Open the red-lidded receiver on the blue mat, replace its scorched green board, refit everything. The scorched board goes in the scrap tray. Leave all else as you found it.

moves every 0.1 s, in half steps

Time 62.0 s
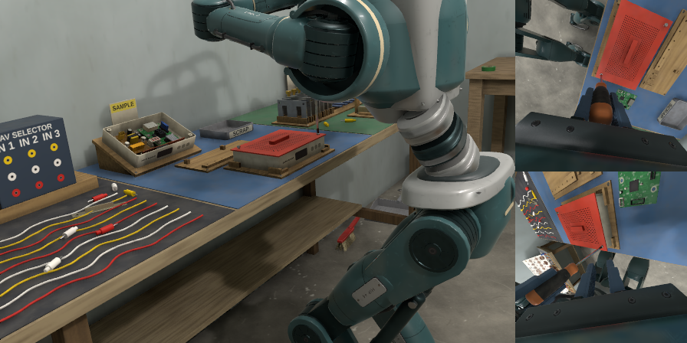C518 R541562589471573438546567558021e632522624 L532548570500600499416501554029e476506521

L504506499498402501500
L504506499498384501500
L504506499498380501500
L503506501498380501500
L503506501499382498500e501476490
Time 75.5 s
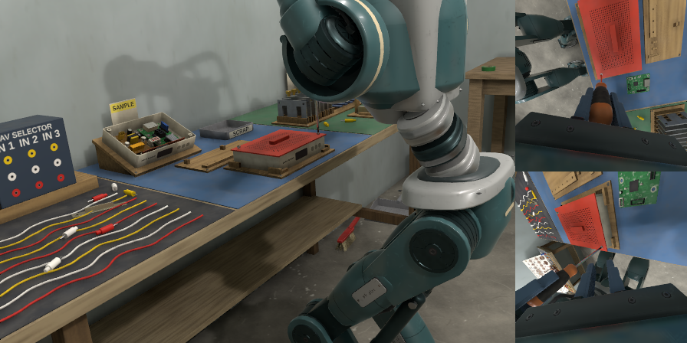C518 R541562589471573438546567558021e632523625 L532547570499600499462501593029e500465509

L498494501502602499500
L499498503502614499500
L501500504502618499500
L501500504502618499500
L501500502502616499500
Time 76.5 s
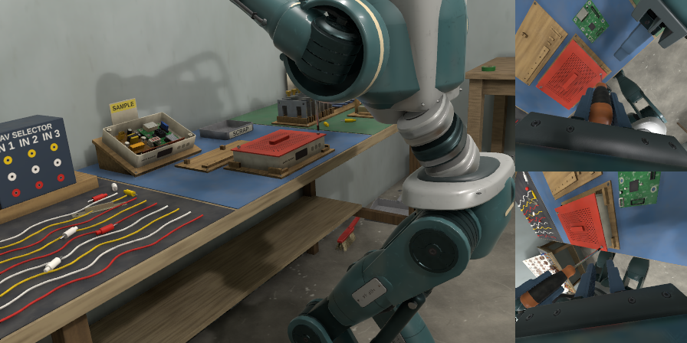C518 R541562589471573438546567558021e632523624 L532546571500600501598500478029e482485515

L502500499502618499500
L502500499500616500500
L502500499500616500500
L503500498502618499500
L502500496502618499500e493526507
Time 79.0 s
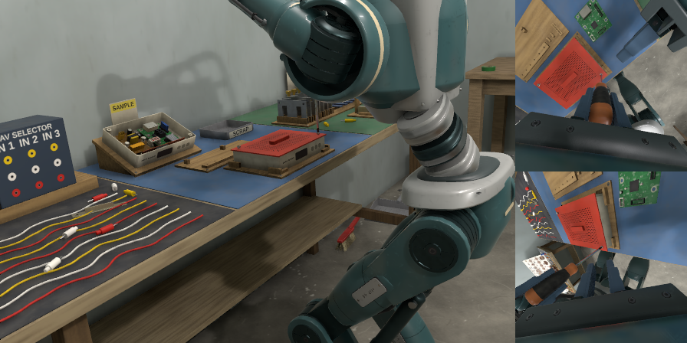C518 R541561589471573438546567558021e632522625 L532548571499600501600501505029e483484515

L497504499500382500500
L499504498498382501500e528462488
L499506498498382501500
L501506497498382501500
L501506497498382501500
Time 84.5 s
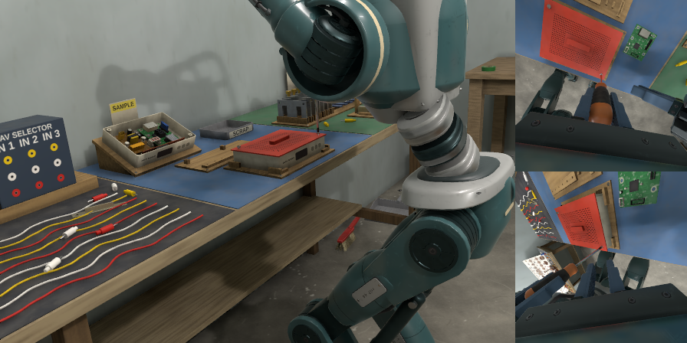C518 R541562589472573438546567558021e632522625 L532548571499600500541500591029e487476513

L501506497498382501500e537458487
L501506497498382501500
L502506496498388501500
L502506499498430501500
L502506499500474500500
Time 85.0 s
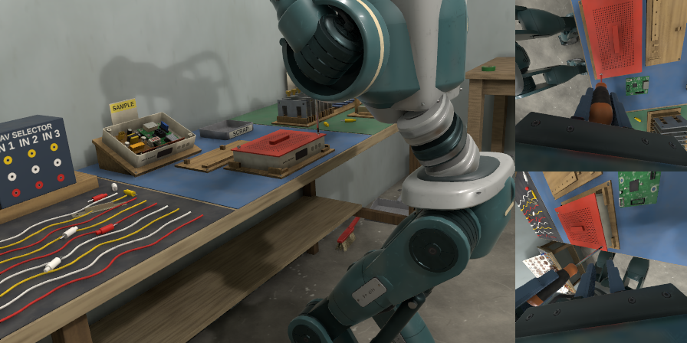C518 R541561589471573438546567558021e632522625 L532548570500600499450501587029e496467510

hold
L500506500500498500500
L500504500500502500500
L500496500500518500500
L500488500500540500500
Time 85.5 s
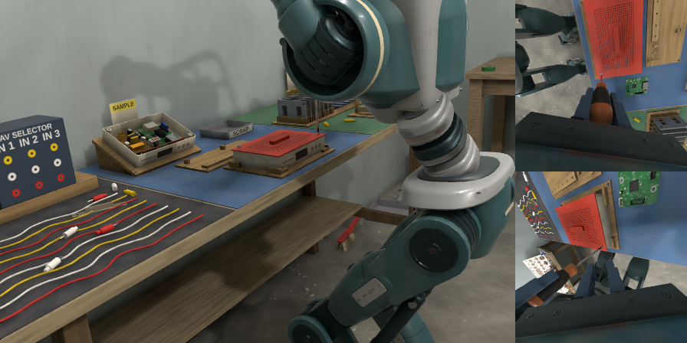C518 R541562589471573438546567558021e632522624 L532548570499600499454500589029e496467510

L498488501500574500500
L498494504501602497500
L498498504501614497500
L499500503502616499500
L501500502502616499500
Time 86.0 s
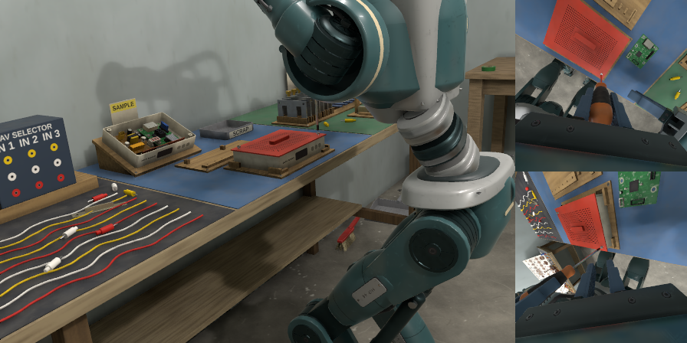C518 R541561589471573438546567558021e632522624 L532546571499600500543500590029e488476513

L502500503502618499500
L502500503502618499500
L501500502502618499500
L503500501502618499500
L503500501502616499500
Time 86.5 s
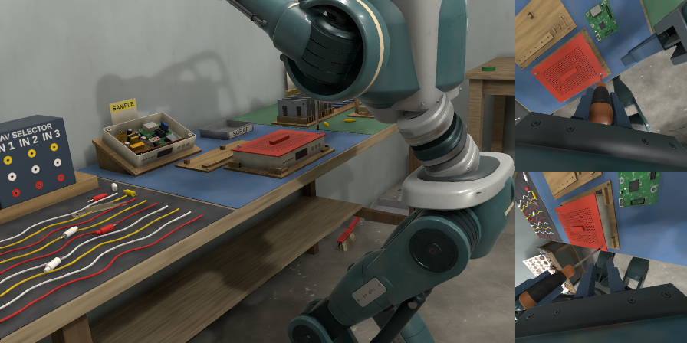C518 R541561589471573438546567558021e632522624 L532546571500600501600500500029e481486516

L503500501502616499500
L502500499502618499500
L503500498502618499500e493526507
L503500498502618499500
L502500499500618500500
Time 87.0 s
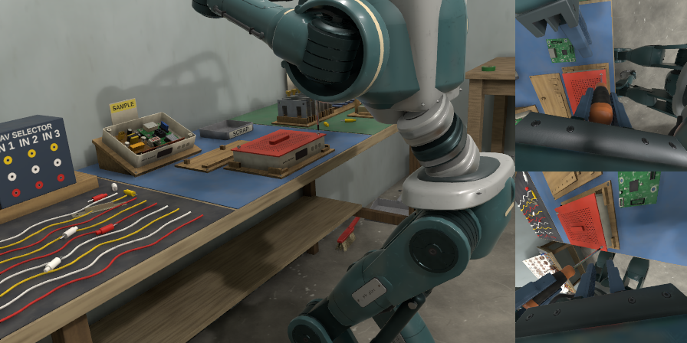C518 R541562589471573438546567558021e632523624 L533546571501600501544501410029e478495518

L501500497500618500500
L501500497502618499500
L501500497502618499500
L501500497500618500500
L499502498500612500500
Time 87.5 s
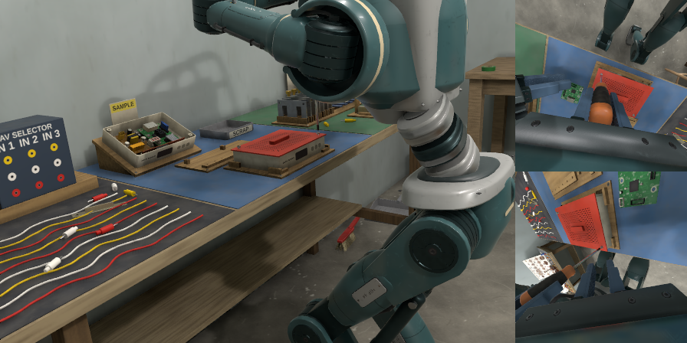C518 R541561589471573438546567558021e632523624 L533546570501600500447501415029e477503521

L499508498500586500500
L499516498500550500500
L502512499500482500500
L501504502500416500500
L502504503498388501500e500478493
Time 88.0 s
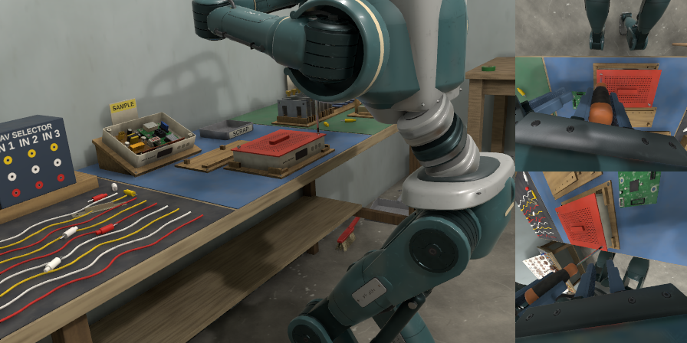C518 R541561589471573438546567558021e632523625 L533548570501600500429500430029e477505521

L502504503498382501500
L501504502500382500500
L499504503500382500500
L499504503500382500500
L499504503498382501500e506468491
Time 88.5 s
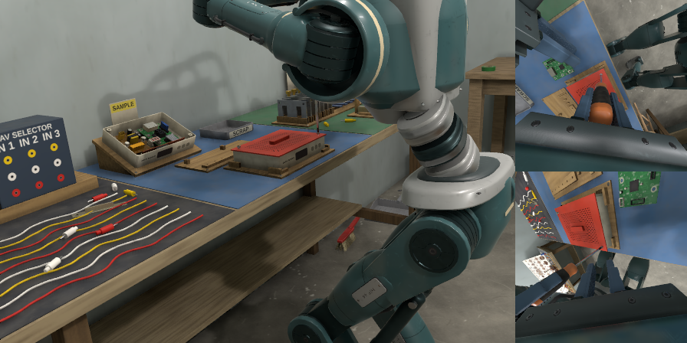C518 R541562589471573438546567558021e632523625 L533548571501600500530500405029e478498519

L499504503500382500500
L498504501500382500500
L498504501500382500500
L498504501498382501500
L497504499498382501500
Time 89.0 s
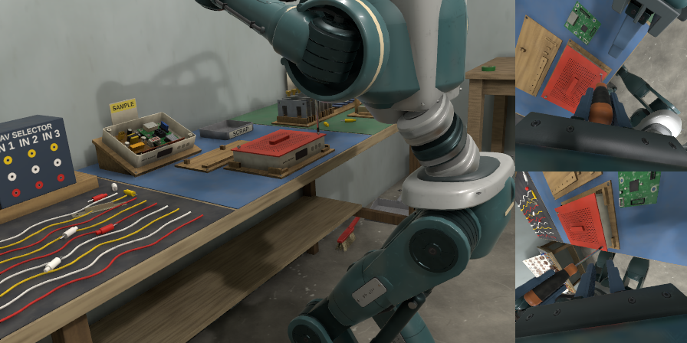C518 R541562589471573438546567558021e632522625 L532548571500600501599500483029e480489517

L497504499500382500500
L499504498500382500500e518462488
L499504498498380501500
L499504498498380501500
L499504498498382501500
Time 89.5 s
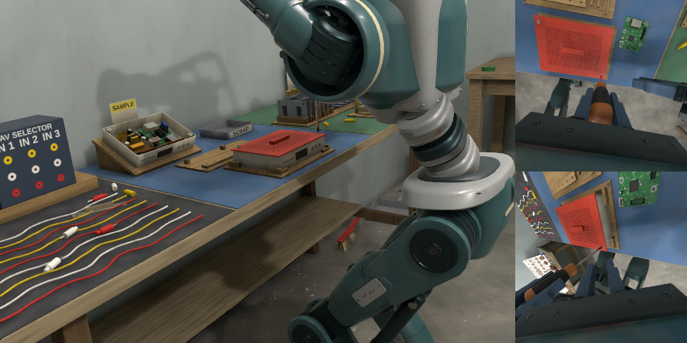C518 R541562589471573438546567558021e632523625 L532548571499600500559500580029e485480514

L501504497498382501500
L501504497498382501500
L502504496498382501500
L502506496498390501500
L501504497498430501500
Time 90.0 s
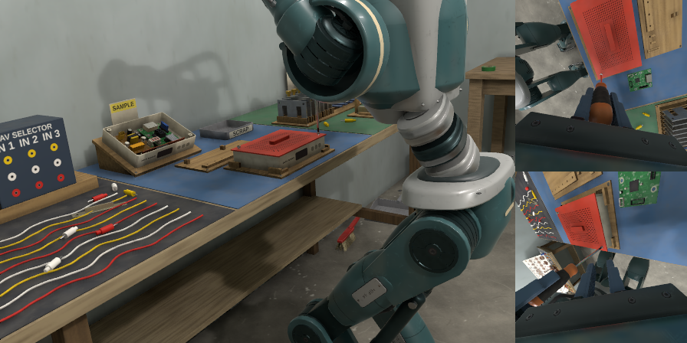C518 R541561589471573438546567558021e632523625 L532548570499600499458500591029e493470511

L500504500500474500500
hold
hold
L500492500500492500500
L499478498500490500500
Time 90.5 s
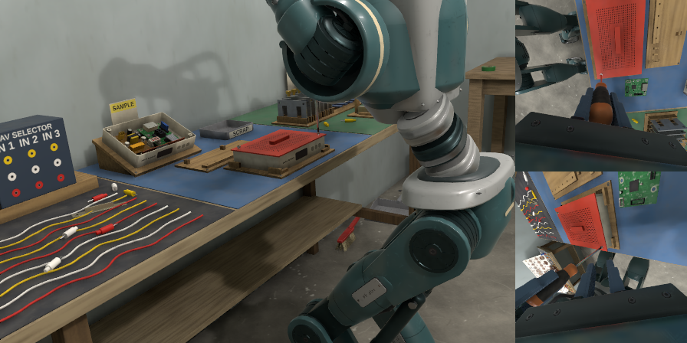C518 R541562589472573438546567558021e632523625 L532547570499600499447501585029e494469511

L495458496500506500500
L485450488500526500500
L456464467500540500500
L429484444500548500500
L418494435502552499500
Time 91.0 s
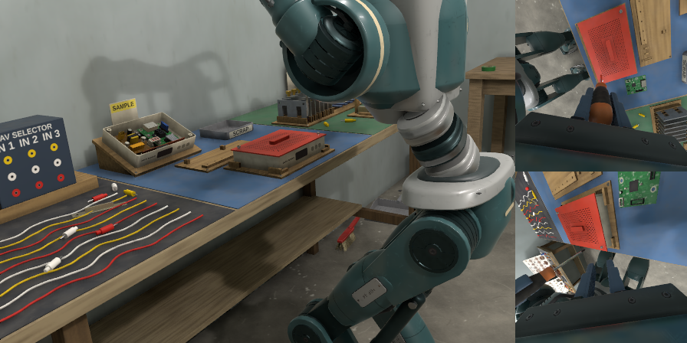C518 R541561589471573438546567558021e632523625 L523538563499600499471500596029e485468501

R499502498502500499500 L418496435500556500500
R497506492509500496500 L418498435500560500500
R492512484517500493500 L418498435500564500500
R487520473527502487500 L418496435500568500500e446534416
R486528464534504482500 L420496433498570501500
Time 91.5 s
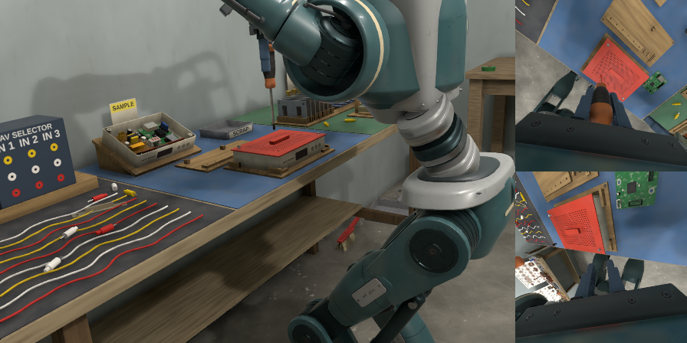C518 R539564586476582449550556566021e627522627 L500537544499600501529499596029e466476478

R484530462537502480500 L420498433498572501500
R484528462539502479500e397472523 L418498435500574500500
R486526464540504481500e391464517 L418496435500574500500
R486526464538504482500 L421496435500574500500
R485526467534504482500 L421496435500572500500
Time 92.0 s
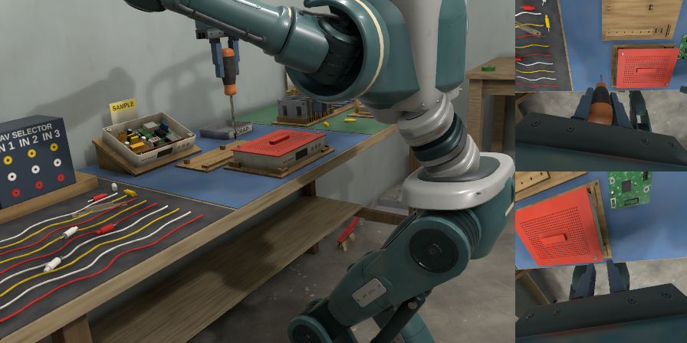C518 R535572575491598483560519578021e599515632 L478537526499600501583500555029e458490454

R488526472531502484500 L420498433500572500500
R492526481521502488500 L420498433500570500500e506538429
R496526491511502495500 L421496435500568500500
R499518496 L422494434500564500500
R501506497500500500500 L422496434500560500500
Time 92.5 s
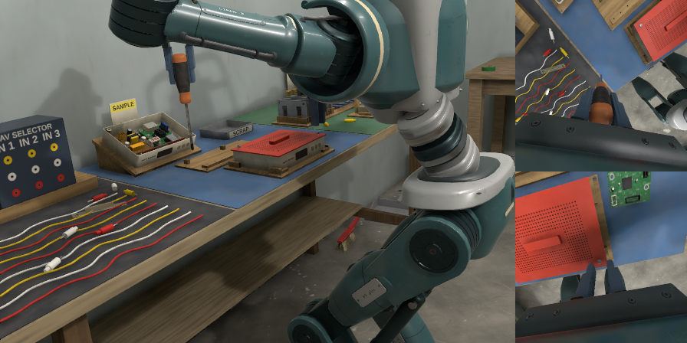C518 R533578571500600500562500579021e580514629 L458536509500600501600500500029e459502435

L423496436500556500500
L428498442500550500500
L444498456500544500500
L463498469500538500500
L482498483500522500500
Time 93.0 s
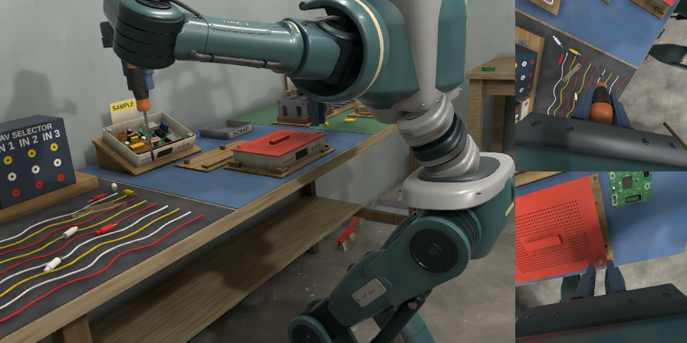C518 R533579571500600500562500579021e580514629 L439535493501600501587500451029e461508427

hold
hold
hold
hold
R499514498
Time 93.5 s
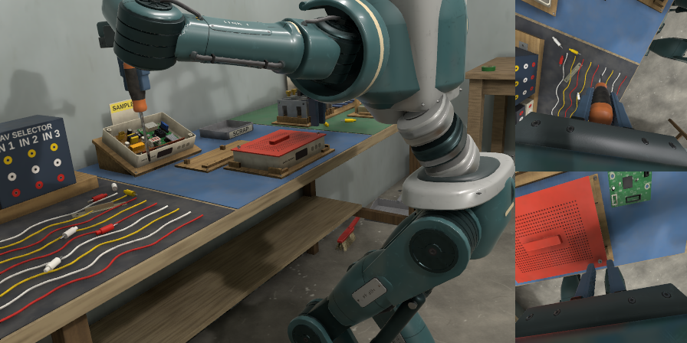C518 R533579571500600500562500579021e580514629 L438535492501600501586500449029e461508426

R498526497502500499500
R499528498
R500522500
R500512500
hold
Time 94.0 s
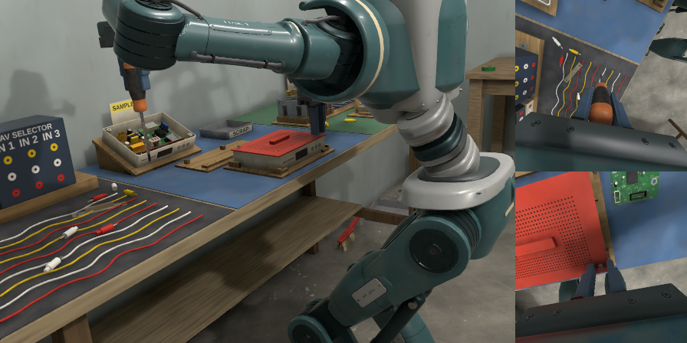C518 R533584570500600501562499578021e578517629 L438535493501600501586500449029e461508426

hold
R500500500500500500493
hold
hold
R500500500500500500495
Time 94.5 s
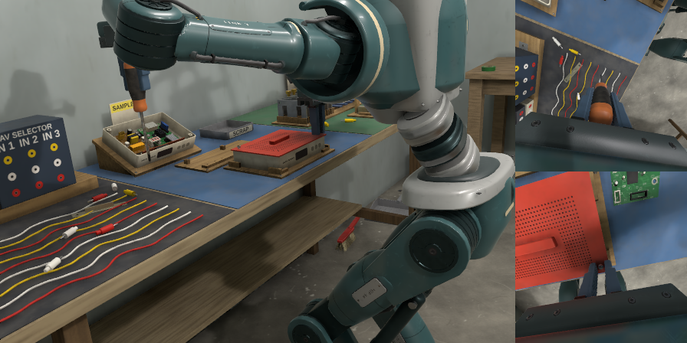C518 R532584570500600501562499578014e578517629 L438535493501600501586500449029e461508426

hold
R500500500500500500497
hold
hold
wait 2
R500500500500458500500e501492502
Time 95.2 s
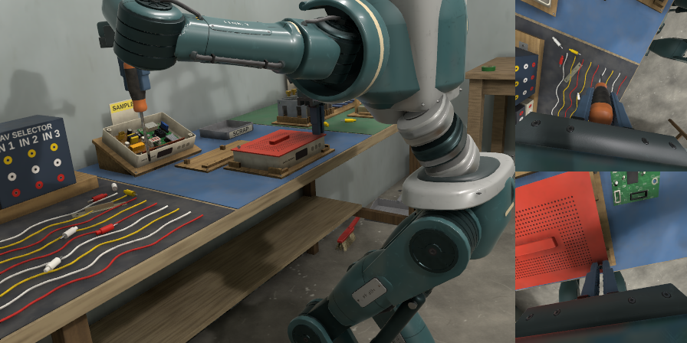C518 R532584570500600501559499581008e578517629 L438535493501600501586500449029e461508426

R500500500500422500500
R500496500500442500500
R500494500
R500492500
R500490500
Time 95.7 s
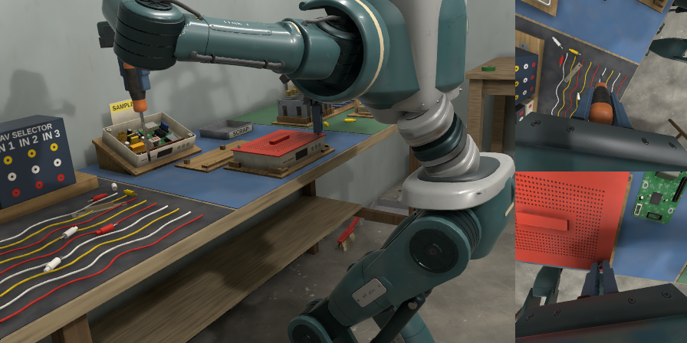C518 R532583570500600501528499596008e578516629 L438535493501600501586500449029e461508426

R500488500
R500490500
R500494500
hold
hold
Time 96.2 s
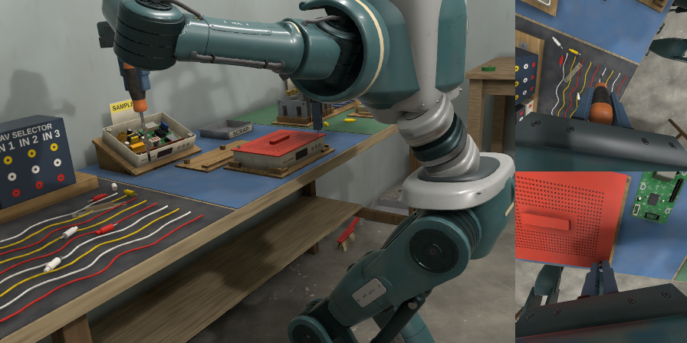C518 R532581570500600501528499596008e578515629 L438535493501600501586500449029e461508426

R486484504500502500500
R467472508500506500500
R437478513500512500500
R411492521500518500500
R398500524500522500500e445498479
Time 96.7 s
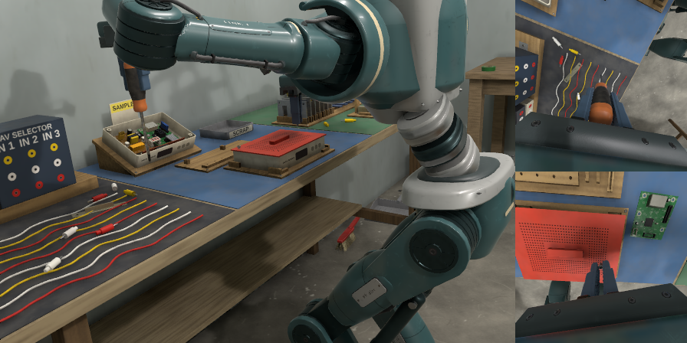C518 R517577574501600500539499592008e572513626 L438535493501600501586500449029e461508426

R398502524500522500500e442498474
R398502524500522500500e443502473 L500500500
R398502524501522502500
R397502526501520502500
R400508523501520502500
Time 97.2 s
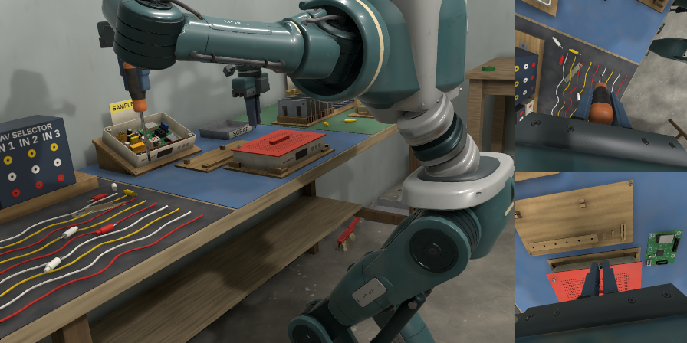C518 R489577581501600500557499582008e555514618 L438535493501600501586500449029e461508426

R425526517501516502500
R455544511499510503500
R478550507
R492542503
R499524498
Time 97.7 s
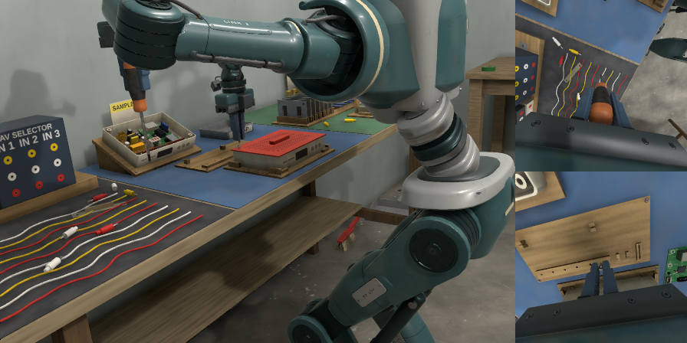C518 R480587583500600500562500579008e548520613 L438535493501600501586500449029e461508426

hold
hold
hold
R507508503
R514516503
R510518501
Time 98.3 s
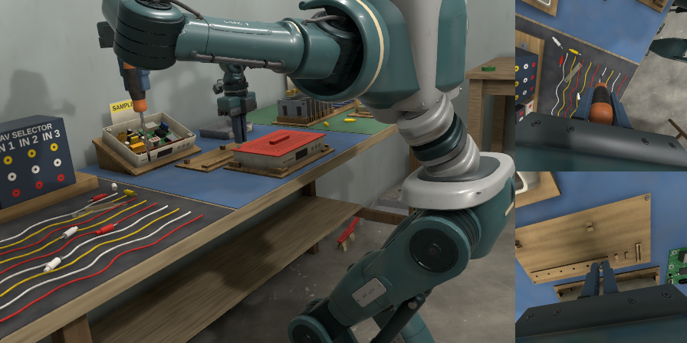C518 R481590583500600500562500579008e549522614 L438535493501600501586500449029e461508426

R504514499502500499500
hold
hold
R500500500
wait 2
R500508500
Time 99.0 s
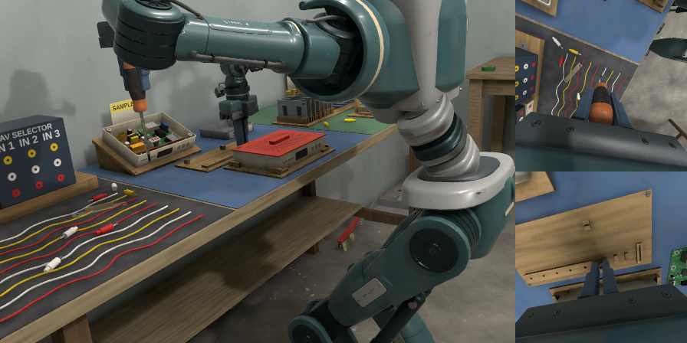C518 R482592583500600501562499579008e549523613 L438535493501600501586500449029e461508426

R500514500
hold
R500512500
hold
hold
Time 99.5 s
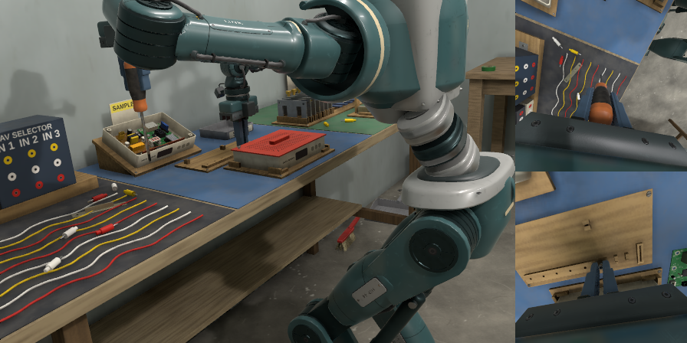C518 R482592583500600501562499579008e549523613 L439535493501600501586500449029e461508426

R500504500
R500498500
R502496499
hold
hold
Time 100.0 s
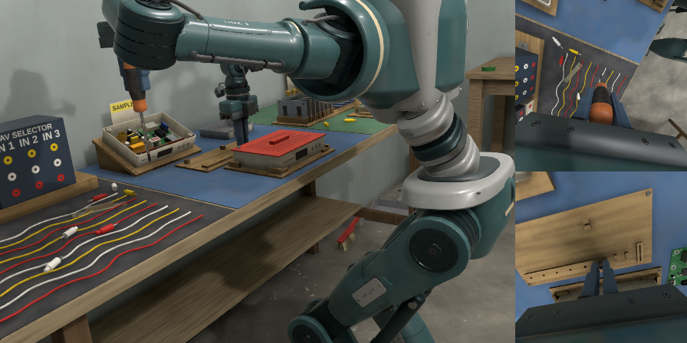C518 R482591583500600500562499579008e549523614 L438535493501600501586500449029e461508426

R500502500
R500508500
R500514500
hold
hold
hold
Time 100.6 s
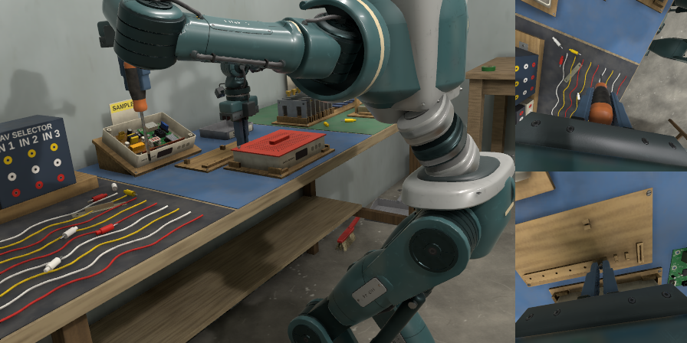C518 R482592583500600501562499578008e549523613 L439535493501600501586500449029e461508426

hold
R500504500
R500498500
R498496501
R497496502
hold
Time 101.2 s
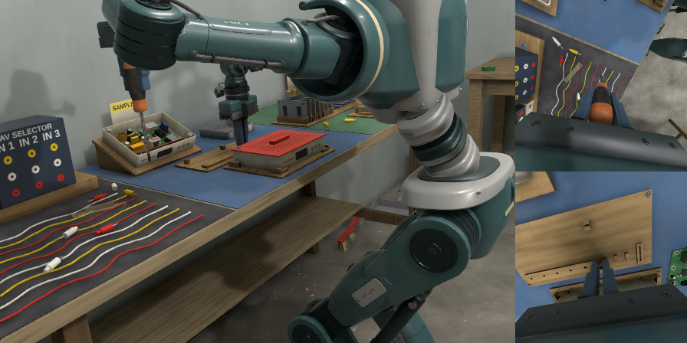C518 R481591583500600500562499579008e549523613 L438535493501600501586500449029e461508426

R499502498
R499508498
R500514500
hold
hold
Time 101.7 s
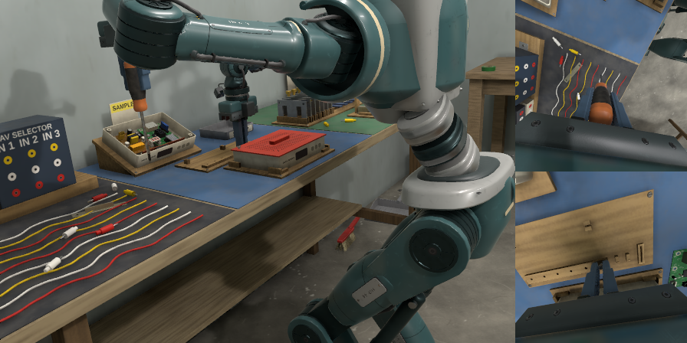C518 R481592583500600501562500579008e548523613 L439535493501600501586500449029e461508426

hold
R501504502
R501498502
R501496502
hold
hold
